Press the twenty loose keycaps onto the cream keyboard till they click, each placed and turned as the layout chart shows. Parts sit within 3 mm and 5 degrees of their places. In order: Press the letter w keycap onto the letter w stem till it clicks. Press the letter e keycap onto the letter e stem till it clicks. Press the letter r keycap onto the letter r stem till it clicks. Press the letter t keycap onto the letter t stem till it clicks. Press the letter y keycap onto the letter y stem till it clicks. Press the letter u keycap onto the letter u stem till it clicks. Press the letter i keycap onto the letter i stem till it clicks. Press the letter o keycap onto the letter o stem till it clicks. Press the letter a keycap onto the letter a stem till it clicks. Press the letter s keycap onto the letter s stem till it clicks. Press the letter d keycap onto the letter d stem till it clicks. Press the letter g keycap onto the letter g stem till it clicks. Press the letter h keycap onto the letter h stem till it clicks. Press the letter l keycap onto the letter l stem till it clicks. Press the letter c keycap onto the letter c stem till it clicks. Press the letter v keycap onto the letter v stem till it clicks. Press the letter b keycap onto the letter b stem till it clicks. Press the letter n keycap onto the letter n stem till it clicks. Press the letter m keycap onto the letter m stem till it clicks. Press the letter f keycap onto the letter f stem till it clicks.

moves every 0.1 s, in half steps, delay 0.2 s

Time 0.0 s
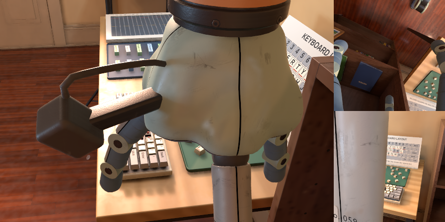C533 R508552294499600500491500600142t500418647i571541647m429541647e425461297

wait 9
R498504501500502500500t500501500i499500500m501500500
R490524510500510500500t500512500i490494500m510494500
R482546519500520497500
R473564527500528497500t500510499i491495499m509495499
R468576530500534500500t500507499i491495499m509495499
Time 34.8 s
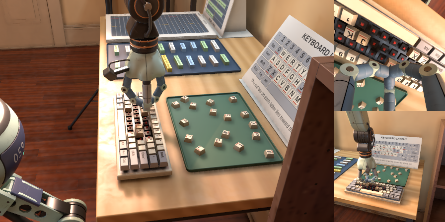C533 R488609420499600500486500599000t500493632i506503632m494503632e444472410

R594490451500552500500t500487501m487507501
R599498447500554500500t500493500
R597500449499554498500t500498499m497502500
R597502449499554498500
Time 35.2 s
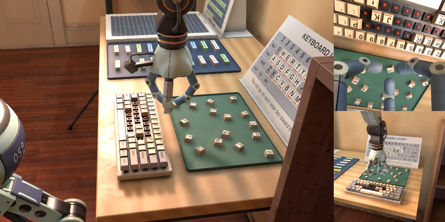C533 R505604411498600501519500598026t500478633i518511632m482510632e448474407

R600508449499554498500
R598518450499554498500
R585530456499548498500
R568538464499538498500
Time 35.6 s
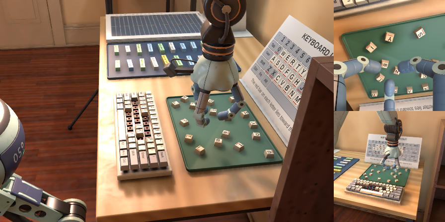C533 R527606400499600500557501582030t500477632i520512633m480511632e460483402

R541542481499522498500
R515538493
R502522499
R500508500502500499500
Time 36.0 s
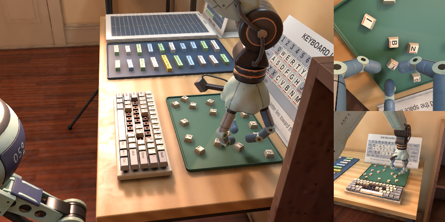C533 R538613394498600500574501567030t500477632i520512633m480511632e471496399

R500502500
hold
Rt500505500i496497500m504498500
R498510501
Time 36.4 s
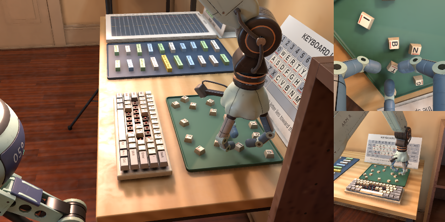C533 R539616393499600501575501566030t500477632i520512633m480511632e472498399

R498520501t500505500i496497500m504498500
R500516500t500504500i495497500m504497500
R500506500m504498500
Rt500503500m503498500
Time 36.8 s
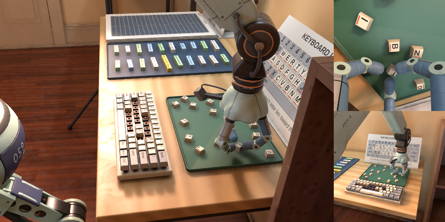C533 R539618394499600501575501567020t500482632i516509633m484509633e472498399

Rt500500499i497499498m503499498
Rt500500499i496498497m504498497
Rt500500499
Ri496499497
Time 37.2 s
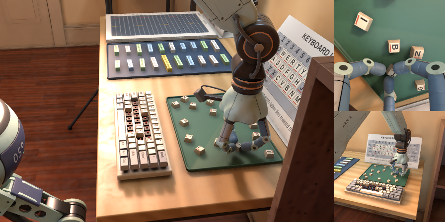C533 R539619394499600501575500567016t500485632i514507633m486507633e473499399

hold
hold
hold
hold
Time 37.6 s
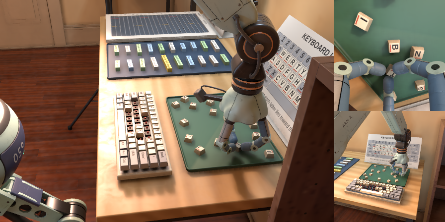C533 R539619394499600501575500567015t500485631i514506632m486507632e473499399

R500494500
R498486501
R490468503498496501500
R475450510498486501500
R440450524500468500500
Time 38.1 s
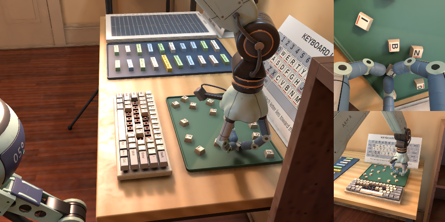C533 R538617394499600501575500567015t500485631i514506632m486506632e472498399

R407456538500450500500
R392470544500440500500
R389482547500438500500
R388494545501438502500
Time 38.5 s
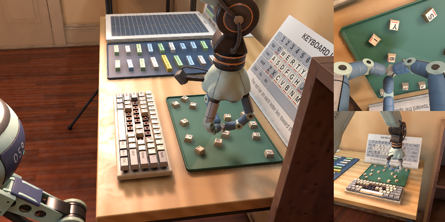C533 R529608397499600500562501578015t500485631i514506632m486506632e462485401

R390504544500440503500
R394514543500442503500
R404522540501446502500
R436526525501464502500
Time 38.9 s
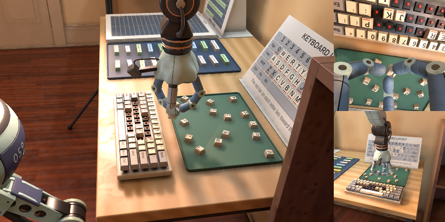C533 R502605409500600500515501599015t500485631i514506632m486506632e448474405

R470526511501484502500
R492524503
R500520500
hold
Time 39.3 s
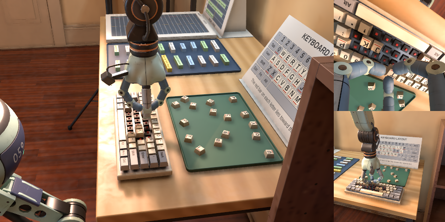C533 R488609414500600500488500599015t500485631i514506632m486506632e444472408

R500504500
hold
hold
hold
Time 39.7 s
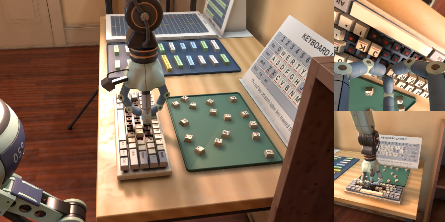C533 R488613414499600500487500599015t500485631i514506632m486506632e446473408

Rt500499501i498501499m502501499
Rt500496501i501503500m498503500
Rt500494501i504504500m496504500
R500496500i504504500
R500492500
hold
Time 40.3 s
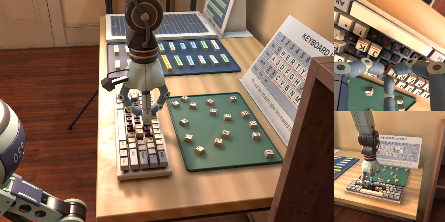C533 R488613415499600500487500599018t500482632i514508632m485508632e446473408

hold
hold
hold
R500500503t500505500i496497500m504498500
R499500506
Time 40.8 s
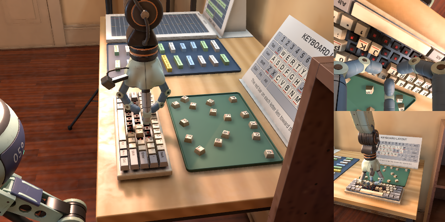C533 R488612415499600500487500599027t500479632i518511632m482510632e446473408

R499498506t500505500m504498500
R499498506t500504500i496498500m504498500
R499500506t500503500i496498500m504498500
Rt500504500i496498500m504498500
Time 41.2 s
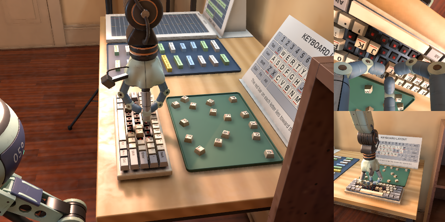C533 R488611415499600500487500599017t500484632i515508632m486508632e445473408

R500502503t500504500i496497500m504497500
R500504500t500504500i496497500m504497500
R500506500t500504500i496498500m504497500
R500508500t500504500i496498500m504498500
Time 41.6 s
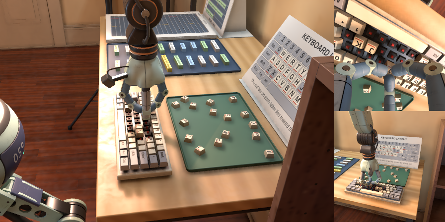C533 R488612416499600500487500599007t500489632i510506633m490506633e446473409

R500512500t500505500i496498500m505498500
R500516500t500501500i499500500m501500500
R500520500t500502498i496498497m504498497
R500524500t500505496i492495494m508495494
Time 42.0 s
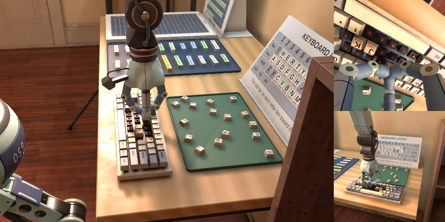C533 R488613416499600500487500599000t500492632i507504633m493504633e447473409

R500524500t500507496i490494494m510494494
R500520500
R500502500498500501500t500506498i492495496
R500486500
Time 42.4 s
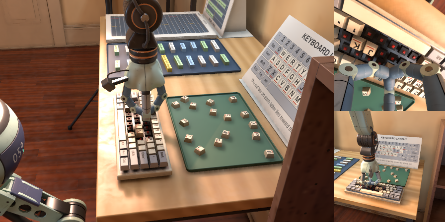C533 R488614416500600500487500599000t500493630i506503630m494503630e447474409

R500486500
hold
hold
R500500500
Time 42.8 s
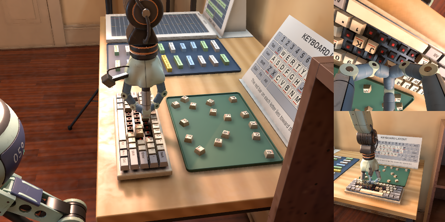C533 R488612416499600500487500599000t500493632i506503631m494503632e446473409

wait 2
R515484490500508500500m508496494
R535470477500518500500t500499498i499500497m501500497
R562474459500530500500t500489500i509505500m491505500
R585488443500542500500t500484502i514508501m486508501
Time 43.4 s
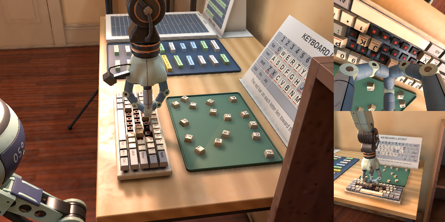C533 R489610415499600500490500599000t500493632i506503632m494503632e445472408

R594510438500548500500t500487501
R586530445500544500500
R554540465500528500500
R520540487499510498500m499501500
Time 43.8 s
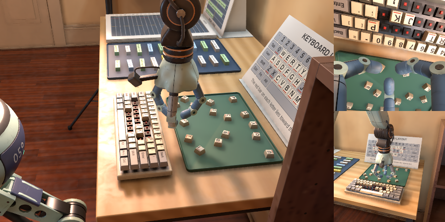C533 R508609403499600500522500598026t500478633i518510632m482510632e451476404

R503524498
R500508500
hold
hold
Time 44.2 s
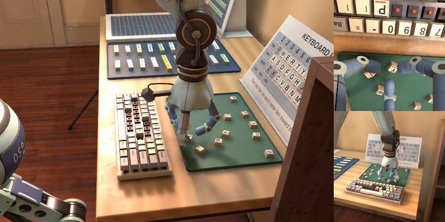C533 R512615400499600500530500595030t500477632i520511632m480511633e459483402

R498512501t500505500i496498500m504498500
R498522501500498500500
R500518500t500505500i496498500m504498500
Rt500504500i496498500m505498500
Ri496498500m504498500
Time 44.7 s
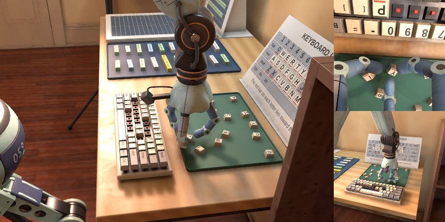C533 R512618400499600500530500596024t500480632i517510632m483510633e461484402

Rt500503500m503498500
Rt500500499i498499498m502499498
Rt500500499i497499497m504498497
hold
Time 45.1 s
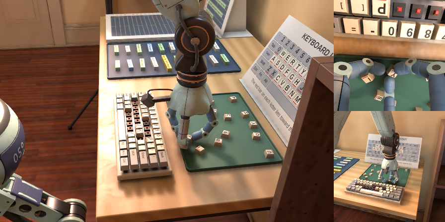C533 R512618400499600500529500596016t500484632i514508633m486508633e461485402

hold
hold
hold
R500494500
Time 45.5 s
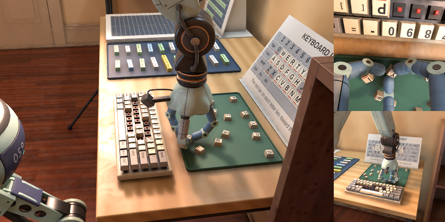C533 R512618400499600500529500596016t500484631i515507632m486507632e461485402

R498484501500498500500
R487462506500492500500
R472446512500484500500
R446450522500470500500
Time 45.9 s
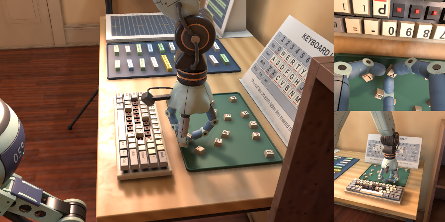C533 R512618400499600500529500596016t500484631i515507632m486507632e460484402

R425468531500458500500
R415492534501454502500
R419510533501454502500
R446520522500468500500
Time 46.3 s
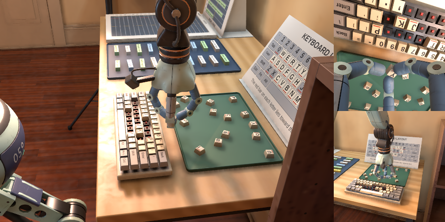C533 R504608403500600500512500599016t500484631i515507632m486507632e449474404

R473522511500484500500
R490520503
R498516501
R500510500
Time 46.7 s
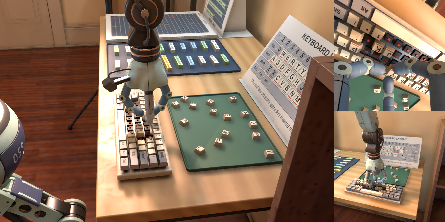C533 R489610409500600500484500599016t500484631i515507632m486507632e445472406

hold
hold
R500500500
hold
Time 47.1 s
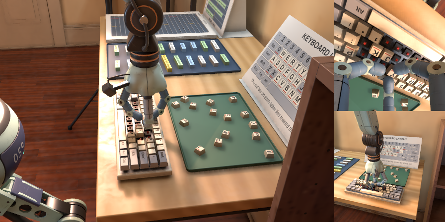C533 R489613410499600500484500599016t500484631i515507632m486507632e447473406

Rt500499500i498500499m502501498
Rt500496501i501502500m498503499
Rt500495501i503503500m496504500
Ri504503501
R500496500m497502501
R500494500
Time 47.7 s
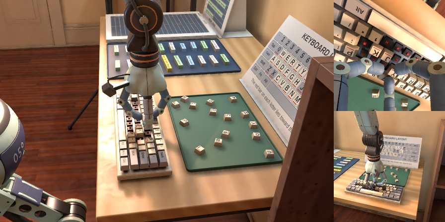C533 R489613410499600500484500599020t500481632i515509632m484509632e447473406

R500494500
hold
hold
hold
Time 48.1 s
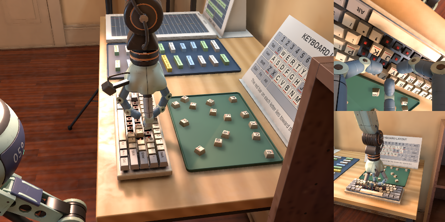C533 R489612410499600500484500599026t500479632i518511633m482511632e446473406

R500500503t500506500i496498500m504498500
R499500506
R498500507i495497500m504497500
R498500507t500504500i495497500m504497500
R499500506i495497500m504497500
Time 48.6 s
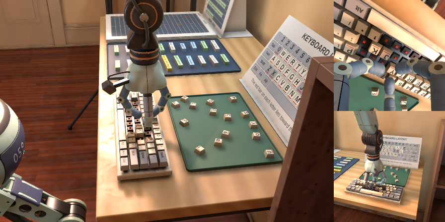C533 R489612410499600500484500599018t500484632i516509633m485509633e446473406

R501500504t500503500i495497500m504498500
R500502503t500504500i495497500m505498500
R500504500t500504500i495497500m505498500
R500506500t500504500i495497500m505497500
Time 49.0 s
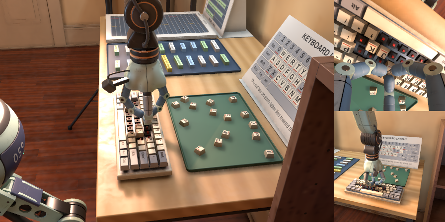C533 R488612411499600500484500599009t500487632i511506633m488506633e446473407

R500508500t500504501i496497500m504497500
R500512500t500505500i497498499m504497499
R500518500t500502499i496498498m503498498
R500524500t500504497i493496495m507496495
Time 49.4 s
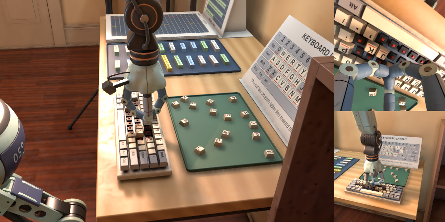C533 R488613412499600500484500599000t500492633i506503633m493504633e446473407

R500528500t500506496i489494493m510494493
Rt500507496i489494493
R500520500
R500504500
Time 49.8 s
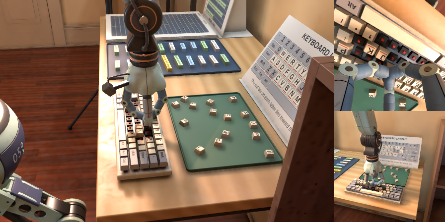C533 R488613412500600500484500599000t500492631i505503631m493504631e447474407

R500488500
R499488498
R499492498m509495493
hold
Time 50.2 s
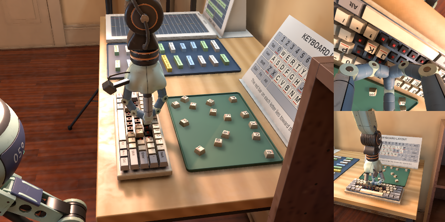C533 R489612412499600500484500599000t500493632i505503632m494503632e446473407

hold
hold
hold
R508478497t500506496i491495494m509496494
R522456493500502500500t500500498i498499497m502499497
